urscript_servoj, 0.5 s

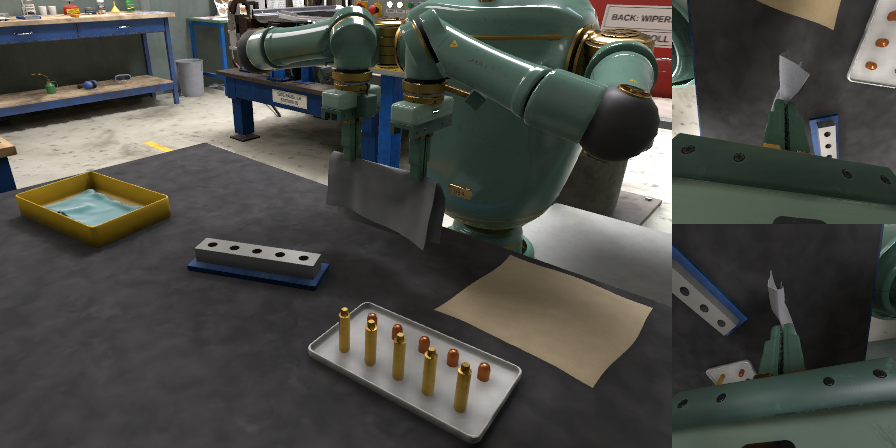R joints 103 30 -78 121 137 -124 44, 424 -88 190, 1 0 -100, -100 -2 -1, 2. L joints 98 23 -73 118 141 -134 54, 424 63 192, 0 0 -100, 100 1 0, 2. Torso joints 194. Base. Camera 1104 515 486, -65 -62 -44, -69 73 0
servoj([1.8039, 0.5245, -1.3674, 2.1153, 2.3918, -2.1677, 0.7609]) # right
rq_move(250) # right
servoj([1.7120, 0.4090, -1.2694, 2.0548, 2.4533, -2.3450, 0.9412]) # left
rq_move(250) # left
set_torso([0.194])
set_base([0.000, 0.000, 0.0000])

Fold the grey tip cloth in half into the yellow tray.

servoj([1.8024, 0.5274, -1.3657, 2.1171, 2.3909, -2.1672, 0.7594]) # right
servoj([1.7139, 0.4064, -1.2713, 2.0531, 2.4540, -2.3453, 0.9426]) # left
set_base([0.000, -0.083, -0.0026])
